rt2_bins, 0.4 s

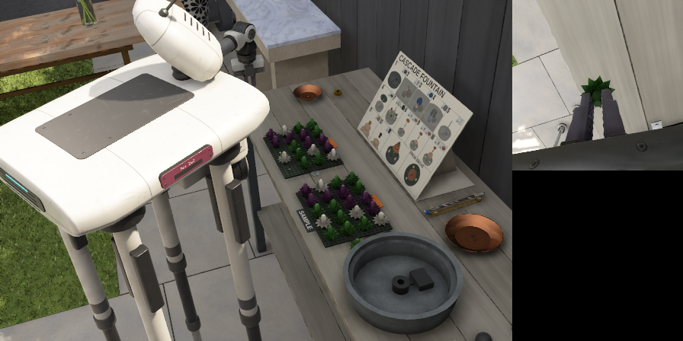R 730 401 927, 1 1 -100, 80 -61 0, 12. Base. Camera -524 -981 1959, 53 60 -60, 69 -72 -10

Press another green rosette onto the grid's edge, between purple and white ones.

0 90 58 128 128 128 118 255 128 128 128
